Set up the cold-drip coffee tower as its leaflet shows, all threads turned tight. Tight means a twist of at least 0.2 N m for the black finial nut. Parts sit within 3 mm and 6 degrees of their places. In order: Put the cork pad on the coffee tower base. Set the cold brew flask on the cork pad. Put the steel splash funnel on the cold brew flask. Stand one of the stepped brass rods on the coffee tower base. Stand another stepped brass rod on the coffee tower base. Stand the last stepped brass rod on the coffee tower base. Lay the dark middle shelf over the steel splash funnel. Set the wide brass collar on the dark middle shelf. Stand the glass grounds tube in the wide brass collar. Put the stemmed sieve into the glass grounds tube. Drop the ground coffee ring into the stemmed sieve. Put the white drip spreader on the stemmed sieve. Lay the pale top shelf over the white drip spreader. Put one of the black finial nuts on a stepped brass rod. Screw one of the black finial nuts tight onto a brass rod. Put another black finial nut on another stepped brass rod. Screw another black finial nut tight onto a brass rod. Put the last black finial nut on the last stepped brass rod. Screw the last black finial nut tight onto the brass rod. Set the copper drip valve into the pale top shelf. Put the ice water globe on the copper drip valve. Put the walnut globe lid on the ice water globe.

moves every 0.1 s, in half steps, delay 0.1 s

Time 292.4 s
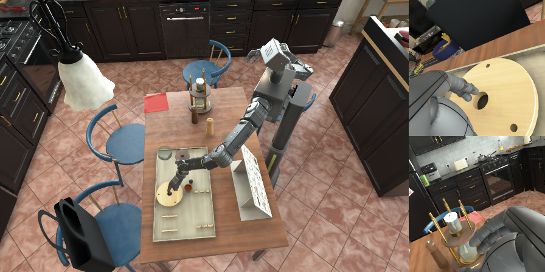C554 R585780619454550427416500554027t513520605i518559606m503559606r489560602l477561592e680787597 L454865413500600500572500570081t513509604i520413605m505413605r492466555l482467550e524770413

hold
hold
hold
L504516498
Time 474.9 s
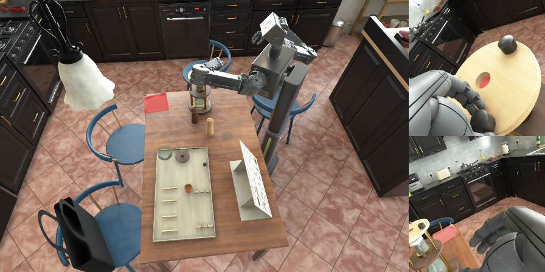C554 R597767657447550432421500562027t513520605i518559606m503559606r489560602l477561592e690774625 L503792586500600500583500445030t513482605i519440606m506439605r492466555l481467549e496718508

Ll501500501
Ll500500501
L502498498
L502498500500502500500
hold
L502500500
hold
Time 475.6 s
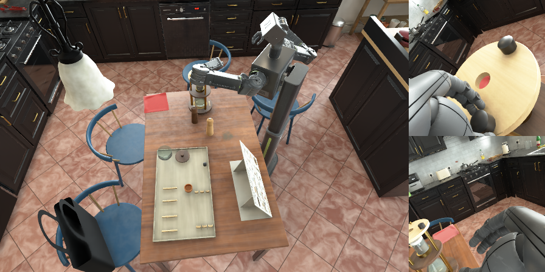C554 R597767657447550432421500562027t513520605i518559606m503559606r489560602l477561592e690774625 L503792586500600500583500444030t513482605i519440606m506439605r492466556l482467550e496718508

hold
hold
Lt500497500i501504500m500503500
Lt500495500i501506500m500505500
Li500506500
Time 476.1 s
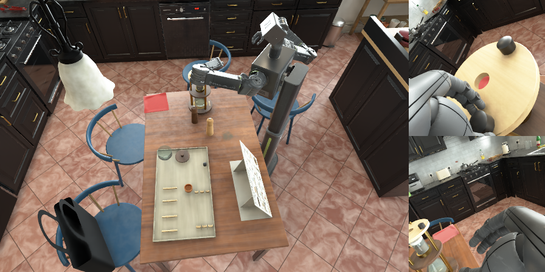C554 R597767657447550432421500562027t513520605i518559606m503559606r489560602l477561592e690774625 L503792586500600499583500444029t513482605i520440606m506440605r492466556l482467550e496718509

Lt499500500i500506500m500505500
Li500505500m500505500
L500498498t500498500i500501500m500501500
Lt501490498i499503499m500502499r500500499l500500499
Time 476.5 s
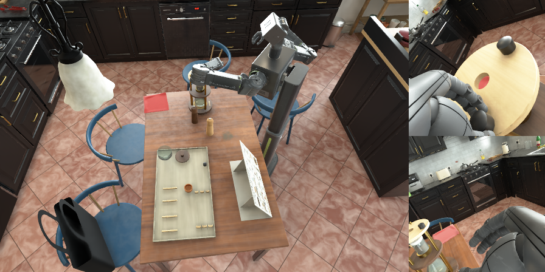C554 R597767657447550432421500562027t513520605i518559606m503559606r489560602l477561592e690774625 L503792586500600500583500444021t513480605i520448606m506446605r492466556l482467550e496718509

Lt501482495i499506497m499504497r500500497l500500498
L502498496500504500500t501480494i499509497m499507497l501500498
L500498496500516500500l501500498
L500498496502530500500t501481494i498510497m500509497r500500498l501500498
L500498496502540500500t501480494r500500498e504498466
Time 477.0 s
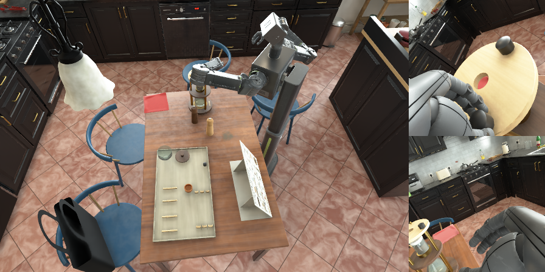C554 R597767657447550432421500562027t513520605i518559606m503559606r489560602l477561592e690774625 L503792586500600499581500441017t513477604i520448605m505446605r492466553l482467548e496718508

L500498496502546500500t501478492i498511496m500510496r500500498l500500498
L502498496500546500500t499475490i498513495r500500498l500500498
L502498498500544500500t498474490m500510496r500500498
L502498498500532500500t496475491i498514495r500500498l500500498
